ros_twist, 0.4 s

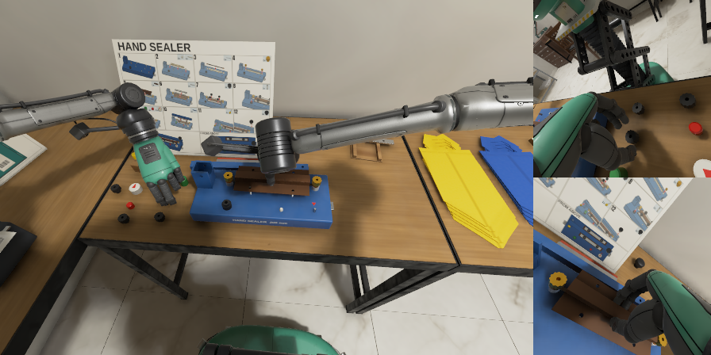R 480 24 83, 0 -1 -100, 100 -4 0, 16, tips 16 31 125, 24 62 125, 7 63 125, -10 43 56, -22 42 50. L 443 283 40, 0 0 -100, 83 56 0, 33, tips 16 -22 125, 24 -71 125, 7 -70 125, -10 -40 66, -21 -39 60. Base. Head 4 43. Camera 150 7 496, 61 6 -79, 8 -100 -1

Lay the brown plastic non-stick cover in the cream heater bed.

right_twist: {linear: {x: -0.004, y: 0.001, z: -0.006}, angular: {x: 0.02, y: 0.02, z: 0.05}}
right_gripper: {position: 0.001}
right_thumb: {thumb_x: 0.000, thumb_y: 0.000, thumb_z: 0.000}
right_index: {index_x: 0.000, index_y: 0.000, index_z: 0.000}
right_middle: {middle_x: 0.000, middle_y: 0.000, middle_z: 0.000}
right_ring: {ring_x: 0.000, ring_y: 0.000, ring_z: 0.000}
right_little: {little_x: 0.000, little_y: 0.000, little_z: 0.000}
left_twist: {linear: {x: 0.000, y: 0.000, z: 0.000}, angular: {x: 0.00, y: 0.00, z: 0.00}}
left_gripper: {position: 0.034}
left_thumb: {thumb_x: 0.000, thumb_y: 0.000, thumb_z: 0.000}
left_index: {index_x: 0.000, index_y: 0.000, index_z: 0.000}
left_middle: {middle_x: 0.000, middle_y: 0.000, middle_z: 0.000}
left_ring: {ring_x: 0.000, ring_y: 0.000, ring_z: 0.000}
left_little: {little_x: 0.000, little_y: 0.000, little_z: 0.000}
cmd_vel: {linear: {x: 0.000, y: 0.000}, angular: {z: 0.000}}
head: {pan: 0.00, tilt: 0.00}
